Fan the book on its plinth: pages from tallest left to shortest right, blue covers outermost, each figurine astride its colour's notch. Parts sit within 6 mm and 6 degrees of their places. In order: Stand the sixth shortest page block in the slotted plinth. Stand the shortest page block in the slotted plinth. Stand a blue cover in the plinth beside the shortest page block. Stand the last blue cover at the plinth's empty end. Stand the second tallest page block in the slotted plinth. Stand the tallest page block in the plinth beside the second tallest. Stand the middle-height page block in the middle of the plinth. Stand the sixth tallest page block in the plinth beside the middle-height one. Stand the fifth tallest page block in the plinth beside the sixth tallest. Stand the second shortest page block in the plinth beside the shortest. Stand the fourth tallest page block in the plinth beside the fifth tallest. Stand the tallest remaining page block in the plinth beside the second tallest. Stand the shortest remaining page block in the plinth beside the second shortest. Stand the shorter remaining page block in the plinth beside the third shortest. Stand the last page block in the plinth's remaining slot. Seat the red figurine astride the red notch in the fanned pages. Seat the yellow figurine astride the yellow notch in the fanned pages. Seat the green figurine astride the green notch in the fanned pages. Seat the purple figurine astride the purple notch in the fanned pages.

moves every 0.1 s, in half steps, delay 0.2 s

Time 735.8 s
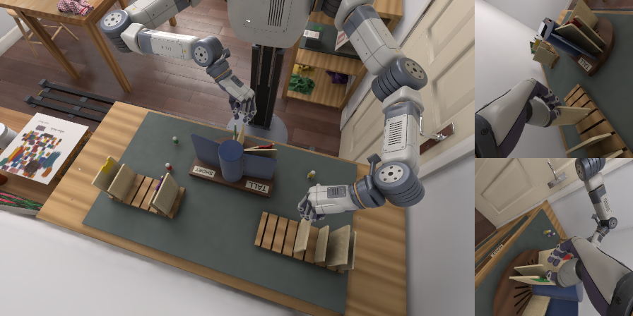C563 R502655366496591458595490469016t514531624i524562625m507562625r490541565l479540559e407621425 L550654285484593466595505468000t515461624i524447625m506446625r490459559l479460553e609617364

R390480478502500504500 L503454592497504500500
R390484472e469476558 L505472602499504502500r500499498l500499499
R391490471502498501500 L504488606500504500500e575496545
R391490468503498503500 L503496608500504500500e572496551
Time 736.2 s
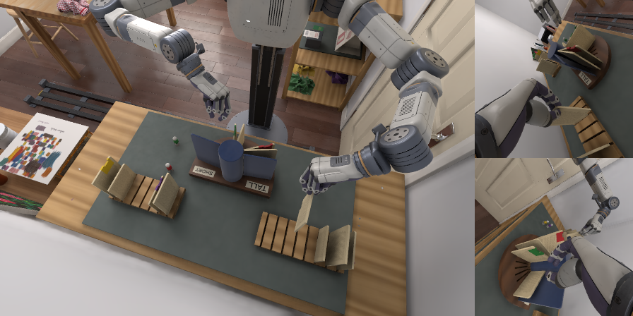C563 R481650362495591459595492470016t514531624i524562625m507562625r490540566l479540559e399615438 L550644301482592465594505465000t515461624i524447625m507446625r490458557l479460552e623615370

R389494466 L500502608499504502500e565496550
R391498468502500504500 L500508608500504503500e558498549
R389500466 L500508608502506501500
R391498465502500504500 L500510608500506500500
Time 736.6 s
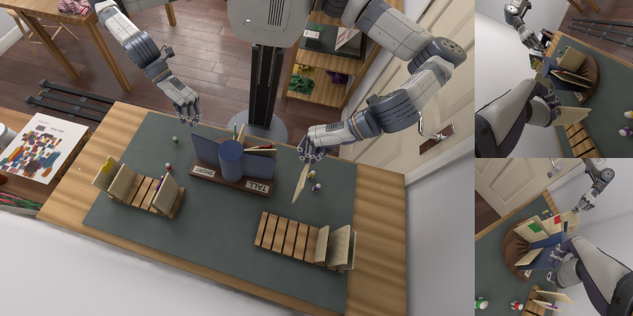C563 R459648356495592460595493471016t514531624i524562625m507562625r490540566l479540559e395612447 L550643323481591464593505463000t515461624i524447625m507446625r490458556l478459551e638615380

R392500463 L497512605
R393500462503498503500 L492512606499504502500
R392504461 L484512605499506502500
R393506462500500503500 L477514601499506502500
